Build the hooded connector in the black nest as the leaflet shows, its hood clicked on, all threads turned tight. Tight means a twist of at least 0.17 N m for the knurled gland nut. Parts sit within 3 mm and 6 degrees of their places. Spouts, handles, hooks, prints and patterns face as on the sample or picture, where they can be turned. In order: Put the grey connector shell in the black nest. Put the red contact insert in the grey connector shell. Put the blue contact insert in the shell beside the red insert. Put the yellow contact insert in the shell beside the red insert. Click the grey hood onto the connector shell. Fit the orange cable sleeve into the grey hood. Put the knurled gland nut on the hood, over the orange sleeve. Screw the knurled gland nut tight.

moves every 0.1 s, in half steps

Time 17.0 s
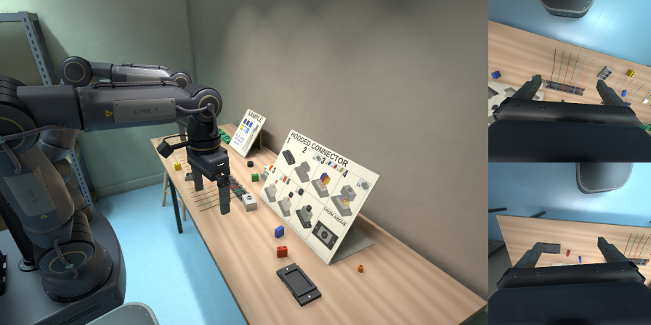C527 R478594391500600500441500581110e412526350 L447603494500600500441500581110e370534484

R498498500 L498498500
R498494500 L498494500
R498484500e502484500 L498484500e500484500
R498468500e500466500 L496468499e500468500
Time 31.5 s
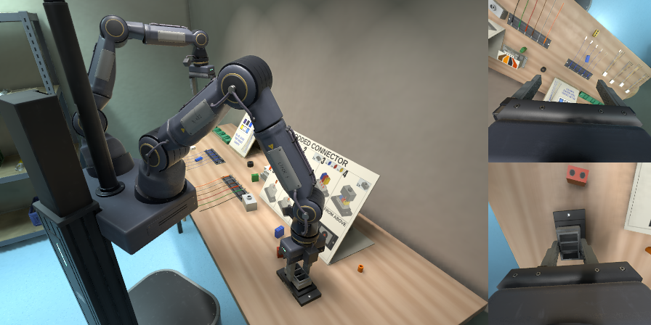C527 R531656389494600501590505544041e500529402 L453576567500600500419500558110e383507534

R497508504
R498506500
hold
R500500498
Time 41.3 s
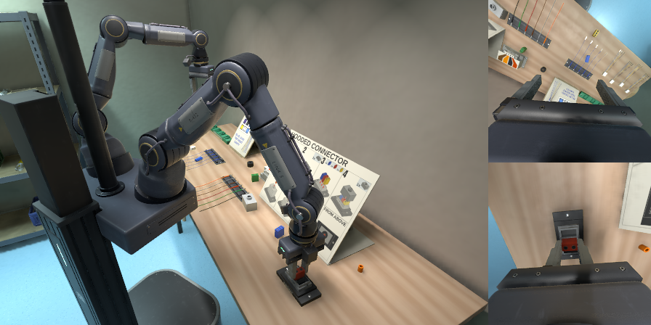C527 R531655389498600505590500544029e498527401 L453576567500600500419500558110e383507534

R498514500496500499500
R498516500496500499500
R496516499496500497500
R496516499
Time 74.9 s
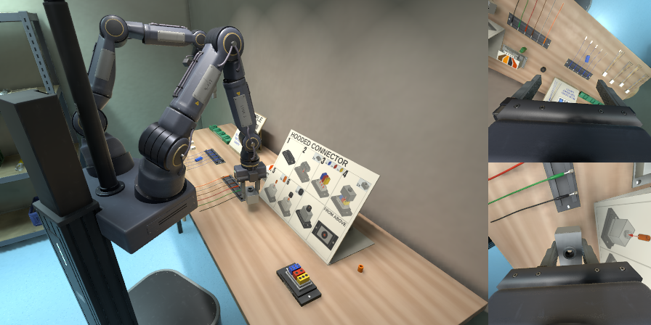C527 R501650477498600501596502529042e485515472 L453576567500600500419500558110e383506534

R539480386500494502500
R542488378500494502500
R543490377500494502500
R543492375500492502500
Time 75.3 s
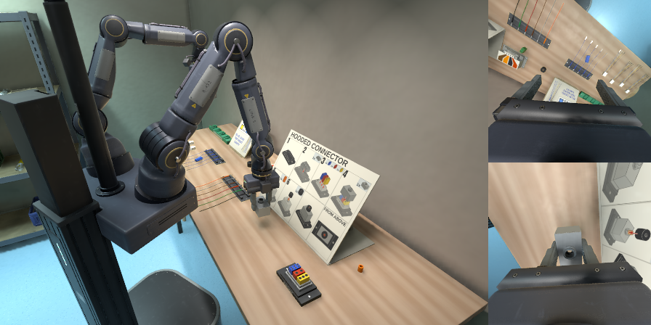C527 R510647451496600501594503533042e493513451 L453576567500600500419500558110e383506534

R543492377500492502500
R543492375498494500500
R543490373500494500500
R543490375500494502500e513514431
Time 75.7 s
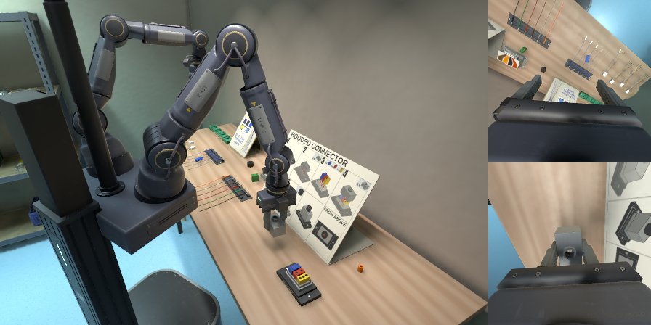C527 R520646424495600501592504538042e496514434 L453576567500600500419500558110e383506534

R543492377500494502500
R540494378500494502500
R537494386500494502500
R530496407500494500500
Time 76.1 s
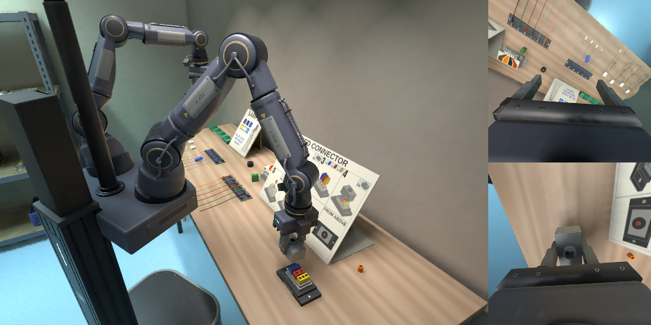C527 R529644398493600501590506543042e500519422 L453576567500600500419500558110e383506534

R521500436500496500500
R511506465
R502514486
R498518498
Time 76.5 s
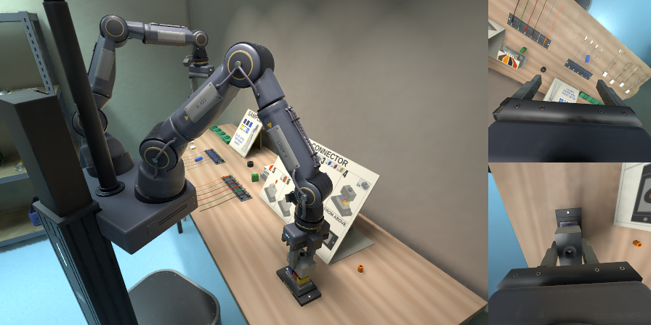C527 R532646389493600501589506544042e502523418 L453576567500600500419500558110e383506534

R498516500
R498510500
hold
hold
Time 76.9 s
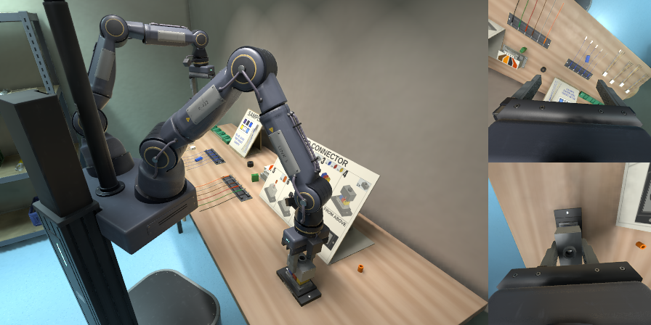C527 R532649389493600501589506544042e504525418 L453576567500600500419500558110e383506534

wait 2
R496502499
R496506499
R496510499498500500500
R498510500
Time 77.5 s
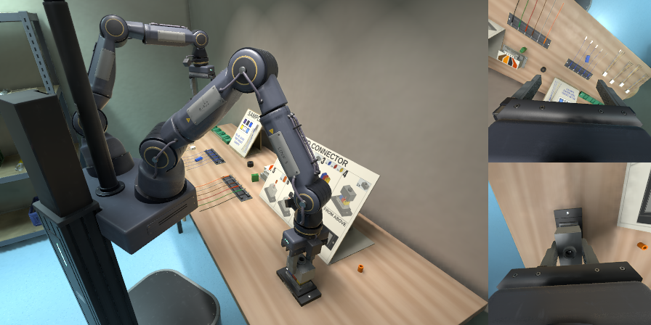C527 R532650389493600500590506544042e504526418 L453576567500600500419500558110e383506534

R496510499
R496508499
R498508500
R498510500
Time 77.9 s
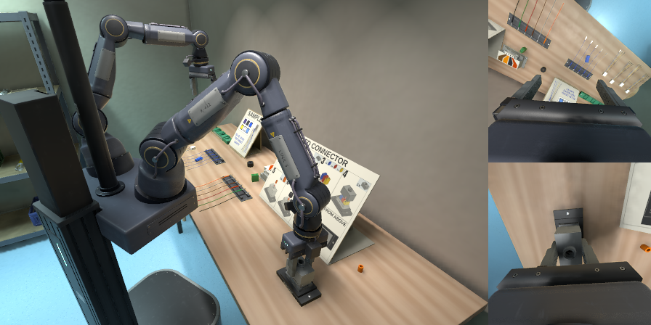C527 R532653389493600500589507544042e506528417 L453576567500600500419500558110e383506534

R496508499
R494504501
R494500503501500496500
R494502501499500492500
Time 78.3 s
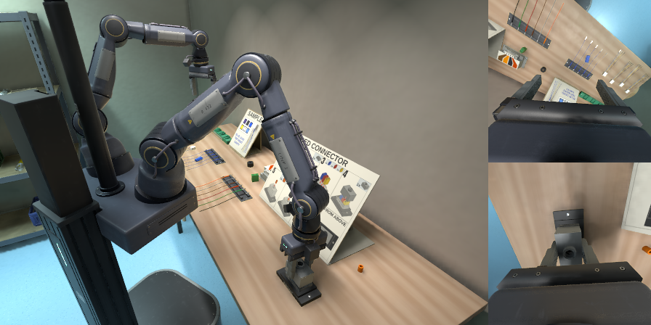C527 R531654390494600500589506544042e506528417 L453576567500600500419500558110e383506534

R496504499499500490500
R498506498499500492500
R500506498499500494500
R500508498
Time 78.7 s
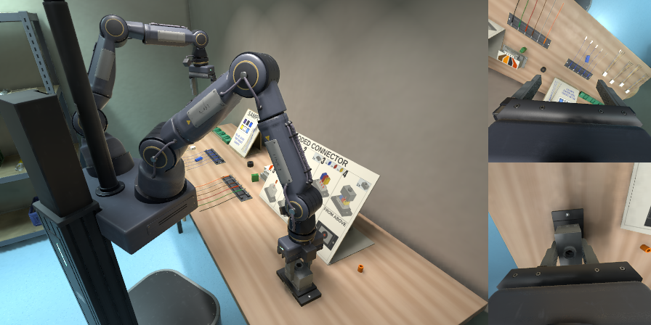C527 R531656389500600499590501544042e505528415 L453576567500600500419500558110e383506534

R498512500
R498516500
R498520500
R498526500
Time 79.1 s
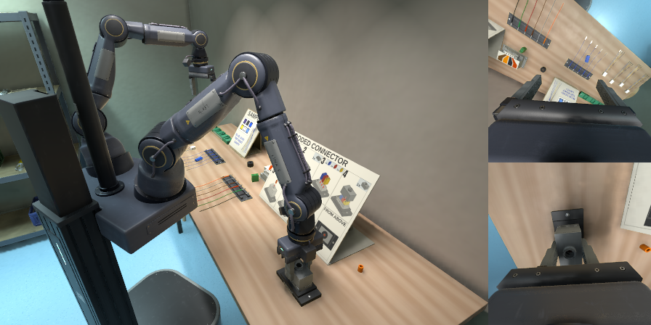C527 R531656389500600499590500544042e505528414 L453576567500600500419500558110e383506534

R498530500
R500534498
hold
R500502498500500500500
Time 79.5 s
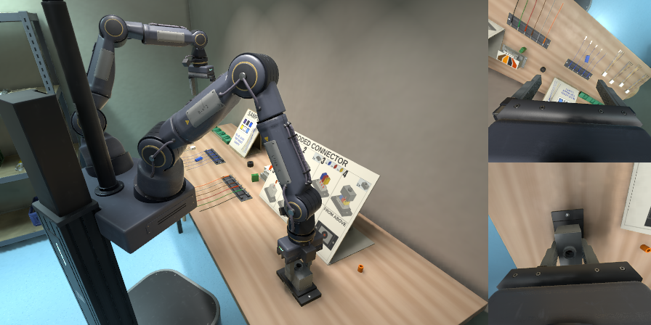C527 R531656389500600500590500544042e505528414 L452577567500600500419500558110e383506534

hold
hold
L496498499
hold
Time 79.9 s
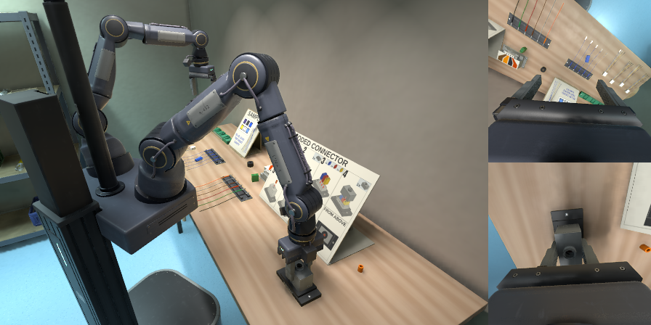C527 R532656389500600500590500544042e505528414 L453576567500600500419500558110e383507534

hold
R498500500
R498498500498500500520
R498496500
hold
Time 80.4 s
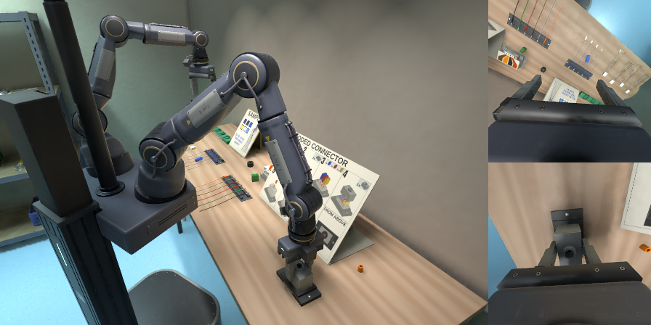C527 R532656389500600499590501544055e505528415 L453577567500600500419500558110e383507534

hold
hold
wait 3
R496478499
R496458499
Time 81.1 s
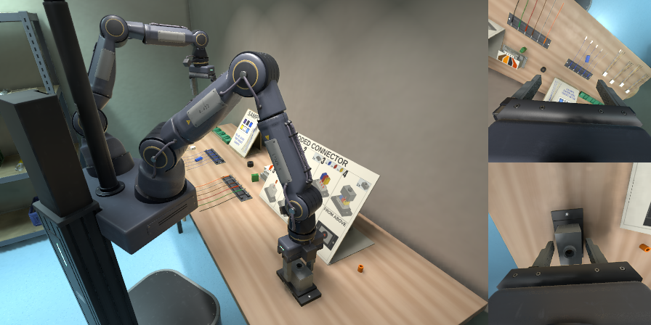C527 R531654389500600499590501544062e504526415 L453577567500600500419500558110e383506534

R498454500
R500462500
R508468501502496500500
R522472505502494500469
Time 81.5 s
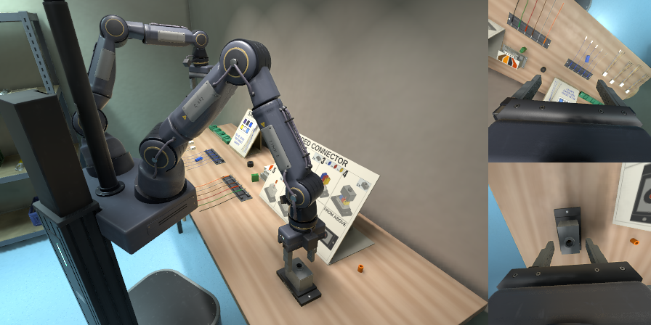C527 R532646389500600499589500545062e500521417 L453577567500600500419500558110e383506534

R555478513500492500500
R588484520500488500500
R612492525500486500500
R625498529500484498500
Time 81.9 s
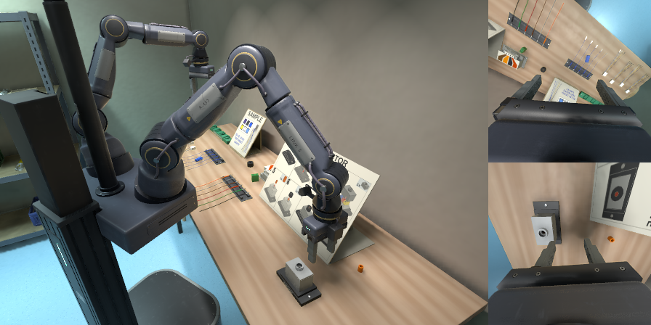C527 R550642393499600500585501552049e505526421 L453577567500600500419500558110e383506534

R625506529500484498500
R619514528500484498500
R592532520500486498500
R559546512500490498500
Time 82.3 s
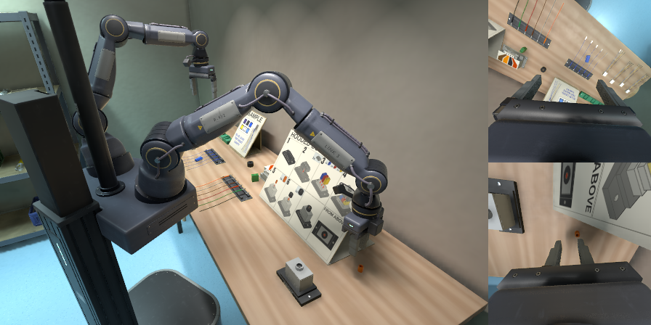C527 R574646399499600500579501562031e516541424 L453577567500600500419500558110e383506534

R527554506500492498500
R508552501500492498500
R498540498
R498522498
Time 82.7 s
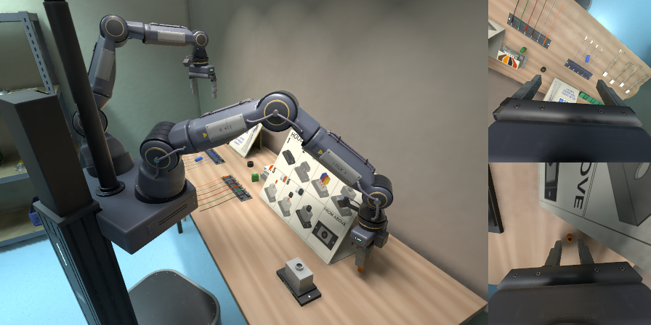C527 R578657399500600500576500565031e520551423 L453577567500600500419500558110e383506534

hold
hold
hold
R496508499
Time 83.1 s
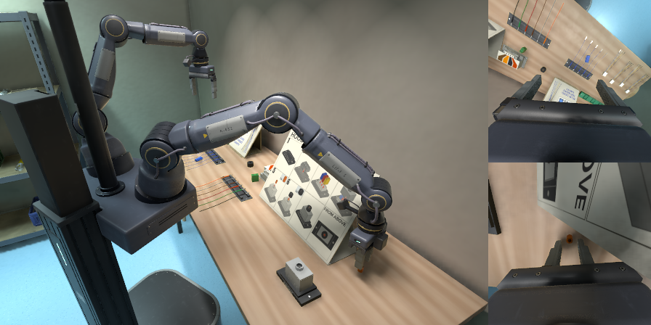C527 R578658400500600500576500565031e520552423 L453577567500600500419500558110e383506534

R496518501
R496520501
R498514502500498500469
R498508500
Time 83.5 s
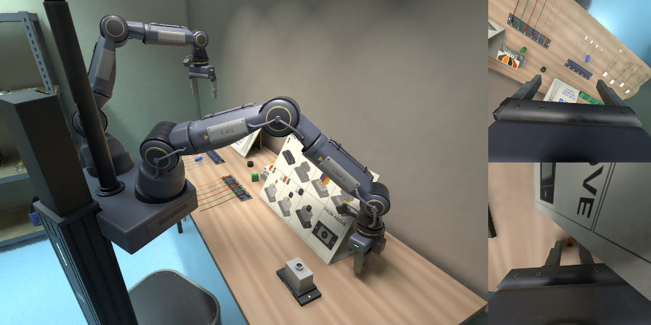C527 R578662400500600500575500566031e521555423 L453577567500600500419500558110e383506534

R498502500
hold
hold
hold
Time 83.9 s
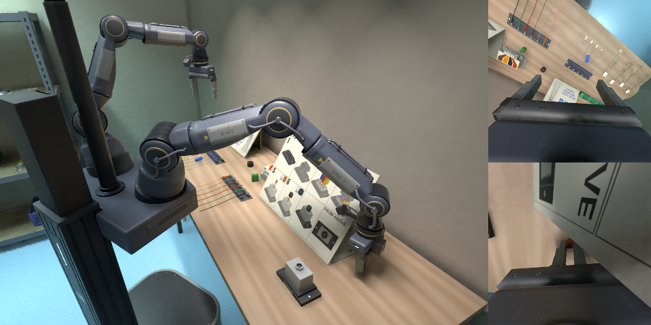C527 R578663400500600500575500566013e521555423 L453577567500600500419500558110e383506534

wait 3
R496488499502500502500
R496474501506500503500
R496460501505500505500
R492452499505502505500
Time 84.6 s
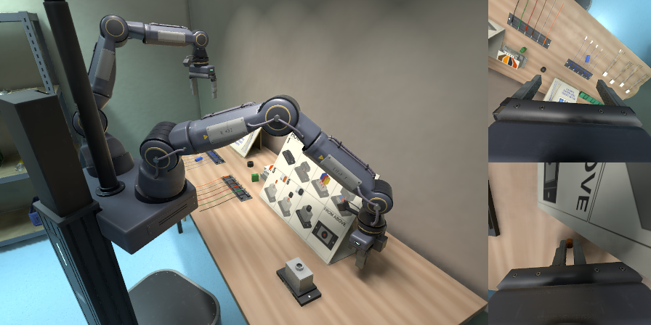C527 R578658400498600503575500566013e520553422 L453577567500600500419500558110e383506534

R476448495507502505500
R453446490507500505500
R420450481505500507500
R396456474505500507500
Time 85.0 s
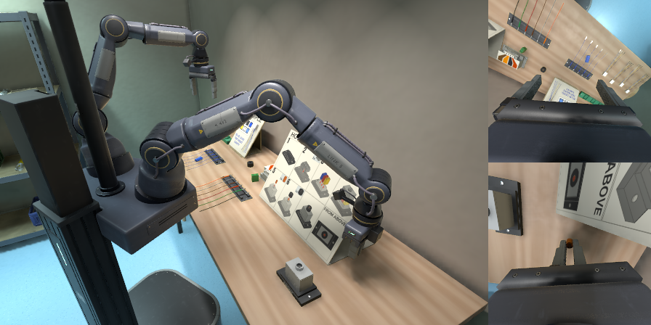C527 R568648398494600507576500566013e515541420 L453577567500600500419500558110e383506534

R385462471507500507500
R381466470507500505500
R385472473507500505500
R398476476505500507500
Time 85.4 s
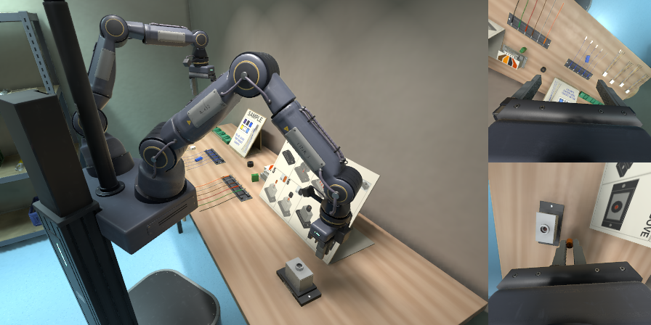C527 R544641392491599512575499566013e504526415 L453576567500600500419500558110e383506534

R422484482505500507500
R445492487505500507500
R471504492503500504500
R490514497
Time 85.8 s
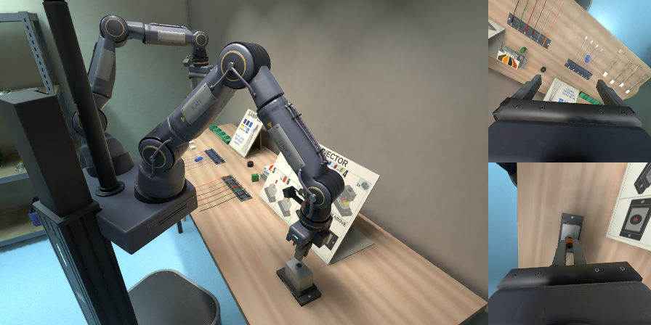C527 R532639389487598515575500566013e500522413 L453577567500600500419500558110e383506534

R496518499
R498516500
R498508500
hold
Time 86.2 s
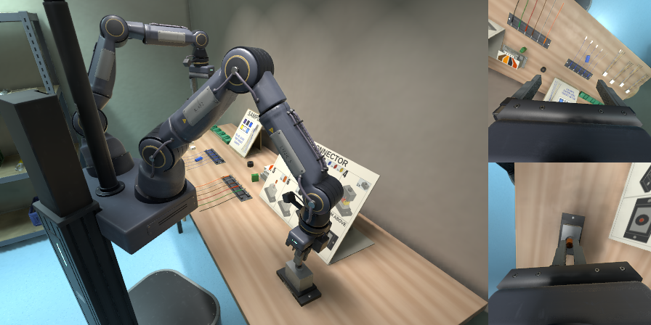C527 R532643389486598515575500566013e501525412 L453577567500600500419500558110e383506534

hold
R498500500
hold
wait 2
R498500498
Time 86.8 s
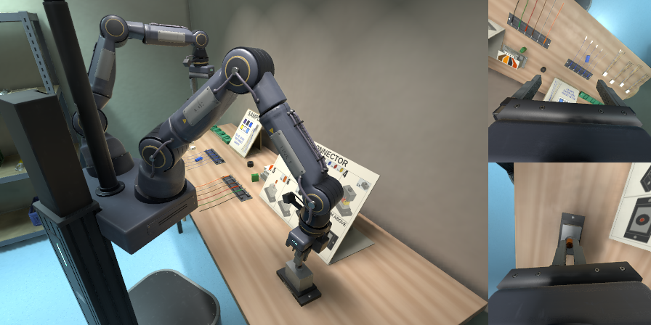C527 R532643389486598515575500566013e501525412 L453577567500600500419500558110e383506534

R498504498
R498506498
R498504500
R500500500500500498500
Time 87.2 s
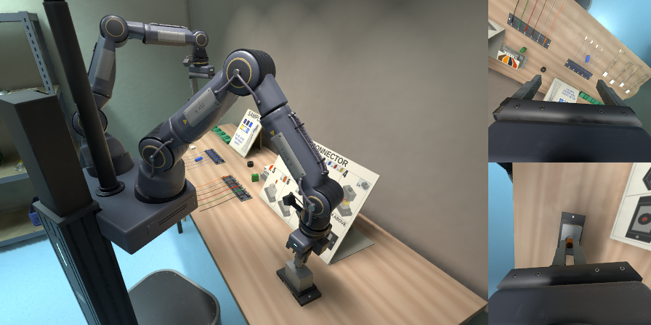C527 R532644389486598515575500566013e502526412 L453577567500600500419500558110e383506534

R500498498
R498500498497500496500
R498504500489500490500
R496504501484500486500
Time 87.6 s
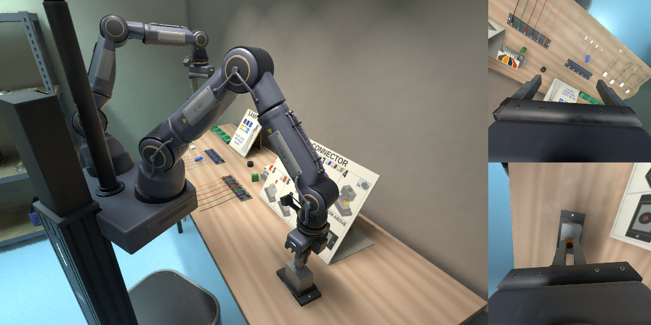C527 R532645389491599510575500566013e501524412 L453577567500600500419500558110e383506534

R496504501482500485500
R496506501482500485500
R496508501487500488500
R496508501
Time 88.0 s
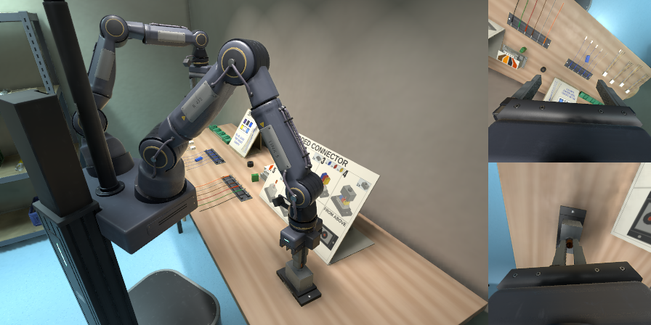C527 R532646389501600499575500566013e499521416 L453577567500600500419500558110e383506534

R498510500498500498500
R498512500
R498514500
R498500500
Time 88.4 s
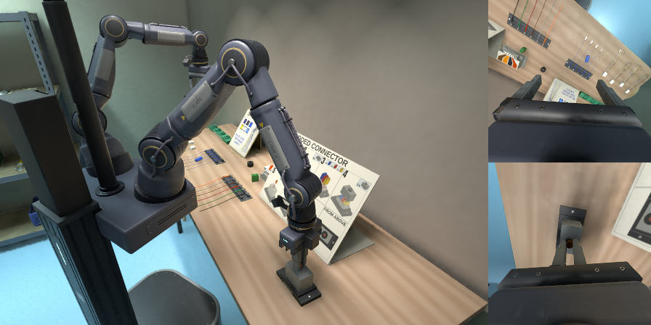C527 R532647389501600499575500566013e500521416 L453577567500600500419500558110e383506534

hold
R498500500
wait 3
R498500500500500500519
hold
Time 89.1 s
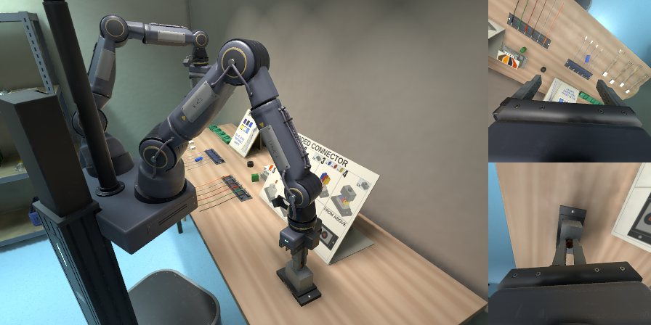C527 R532647389501600499575500566013e499521416 L453577567500600500419500558110e383506534

hold
hold
hold
hold
hold
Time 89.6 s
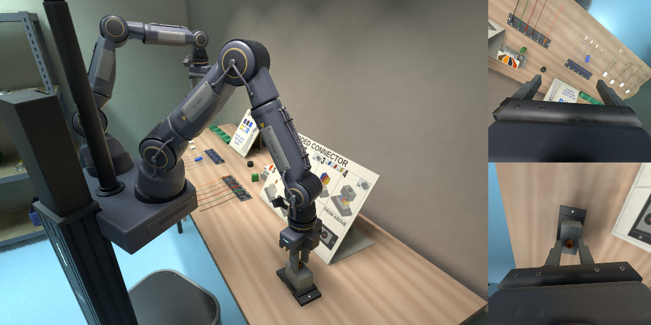C527 R532647389501600499575500566032e500521416 L453577567500600500419500558110e383506534

hold
R496490501500498500500
R493482505500494500517
R483484522502486500500
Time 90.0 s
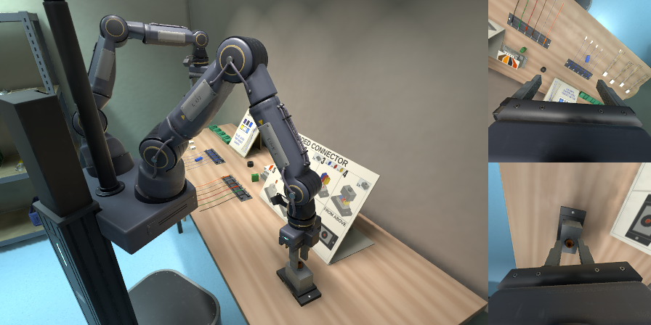C527 R531645390501600499573500568032e498520416 L453577567500600500419500558110e383506534

R470492542502476500500
R456494571500462500500
R443496595498450500500
R435498612500442500500
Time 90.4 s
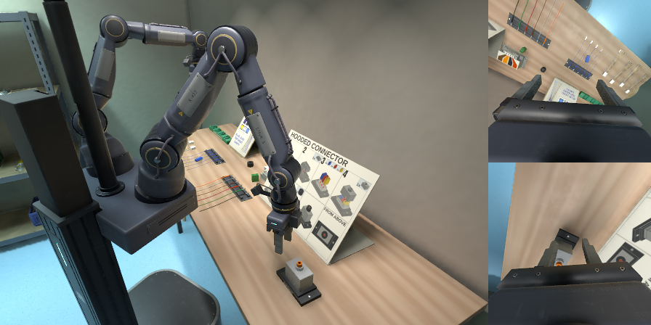C527 R521644407501600499549500587049e493514420 L453577567500600500419500558110e383506534

R436498615500442500500
R444498620500440502500
R452500623500442502500
R461500624500442500500
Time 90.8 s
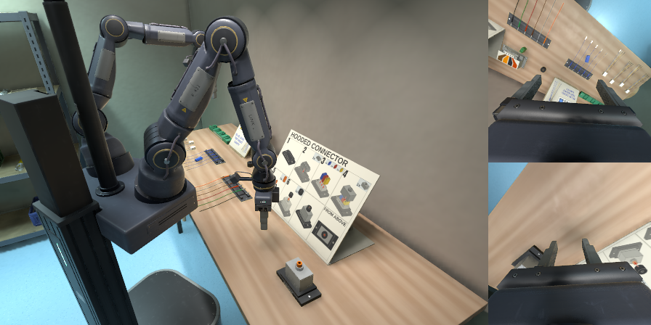C527 R510644434501600499507501600049e490510431 L453577567500600500419500558110e383506534

R469500629502440500500
R477498630502442502500
R480498633500442502500
R486498635500440500500
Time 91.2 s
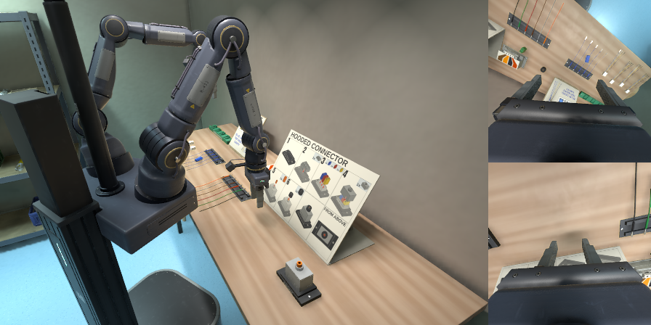C527 R506644462500600499463501593049e489510448 L453577567500600500419500558110e383506534

R489500632502440500500
R490500634502440500500
R493498630502442500500
R492498634502440500500
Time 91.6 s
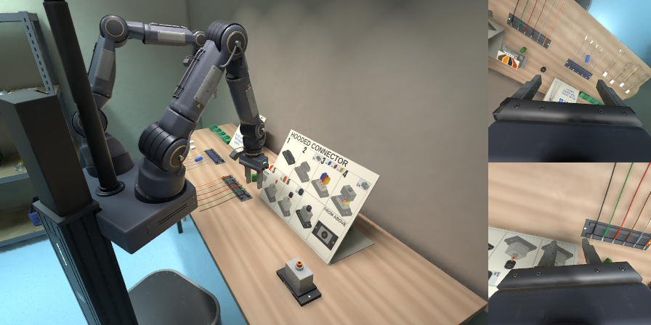C527 R504644490500600499427501568049e488513463 L453577567500600500419500558110e383506534

R492500634500440500500
R493500632500440500500
R493500632502440500500
R495498630502442500500
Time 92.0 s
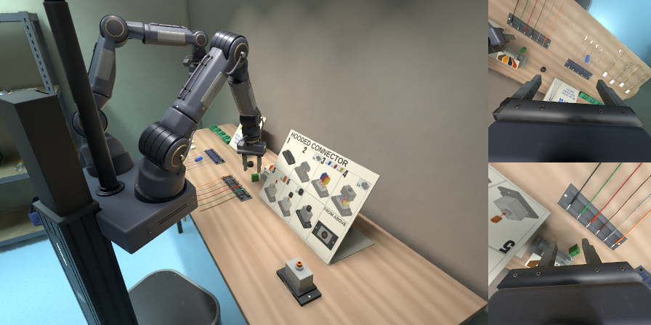C527 R503645519500600499404500529049e488520476 L453577567500600500419500558110e383506534

R493498632502442500500
R493500630502442500500
R493502630500440500500
R493504628500442500500
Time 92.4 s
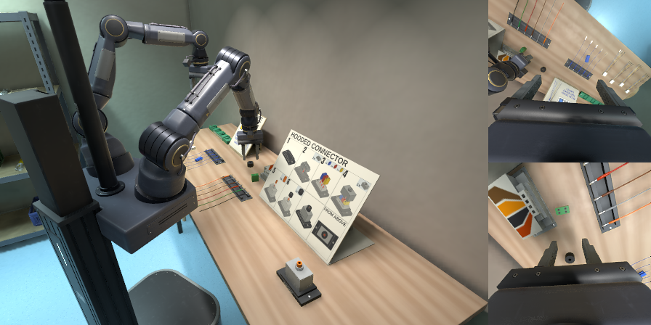C527 R502645548500600499401499485049e490533489 L453577567500600500419500558110e383506534

R494508624502444498500
R495520600502452498500
R497532568502462500500
R499542536502470500500
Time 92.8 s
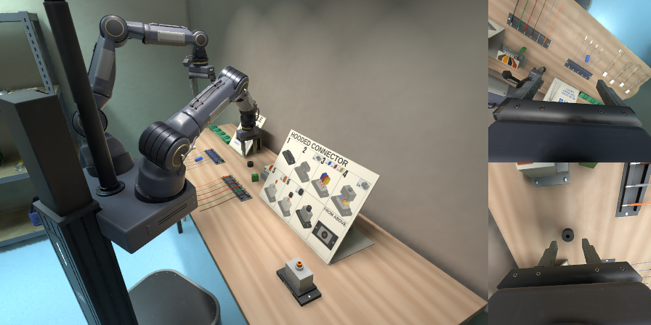C527 R501651567499600499412499453049e488549501 L453577567500600500419500558110e382506534

R501544510502478498500
R500534500502486498500
R500520498
R500508498
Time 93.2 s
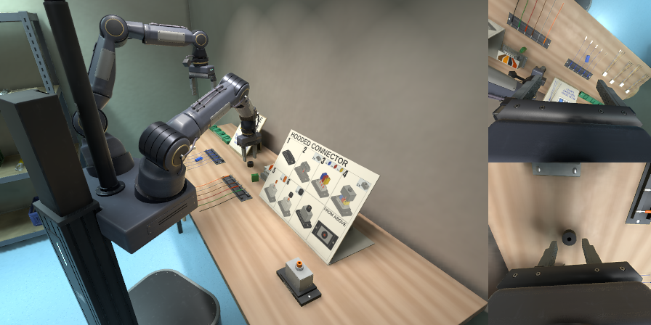C527 R501657568500600500416500445049e489555503 L453577567500600500419500558110e382506534

hold
hold
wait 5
R501514494
R503528492
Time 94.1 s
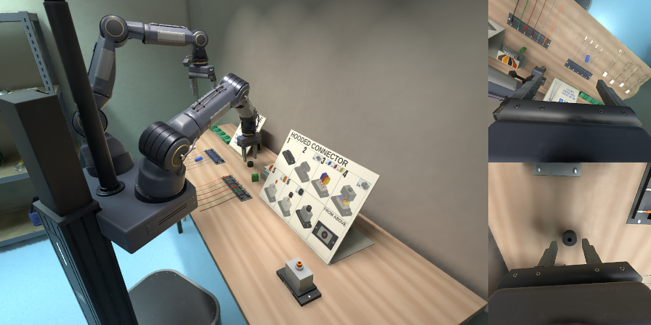C527 R501658567500600500416500445049e489556503 L453577567500600500419500558110e383506534

R501532494
R500524498500500500460
R500514498500500500460
R500504498502502500460
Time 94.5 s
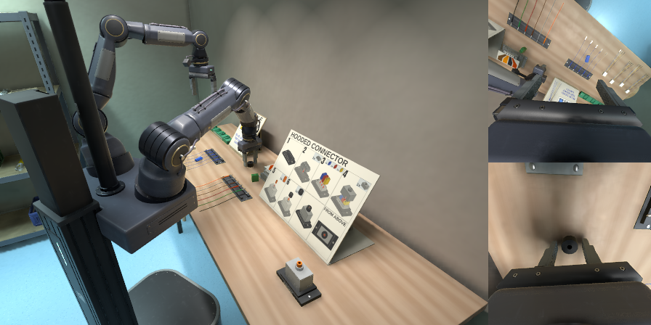C527 R502664567500600500416500445041e489560504 L453577567500600500419500558110e383506534

R498500498502500500460
R498500498500500500500
hold
hold
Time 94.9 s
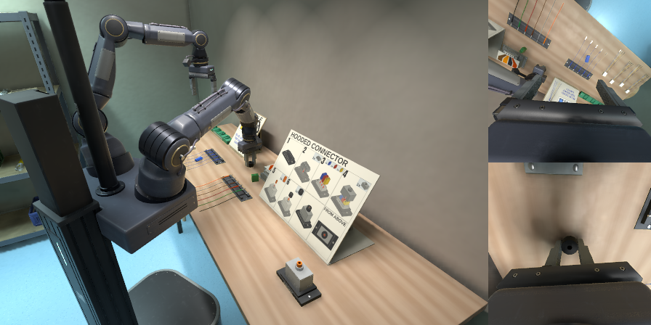C527 R502664567500600500416500446030e489560504 L453577567500600500419500558110e382506534

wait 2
R498488498
R498474498498500498500
R500458500
R501450494496500497500
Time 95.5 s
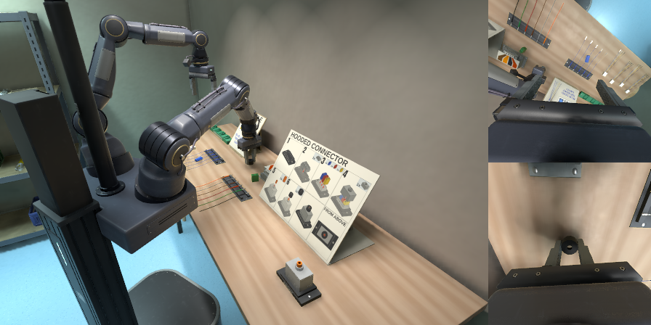C527 R502659567501600499416500446030e489557503 L453577567500600500419500558110e383506534

R500450470
R504456442498500500500
R508466408498500500500
R507476386496500499500
